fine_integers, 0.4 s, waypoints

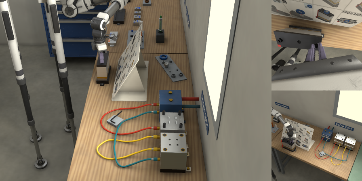R 308 -449 150, 0 0 -100, -1 -100 0, 12. Base. Camera -67 -2181 1230, 25 76 -59, 95 -32 -1
30830,-44919,15038,31383,-122,-3,1195,0,0,0

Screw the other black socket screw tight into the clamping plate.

30830,-44919,14238,31446,-169,-75,0,9,20,0
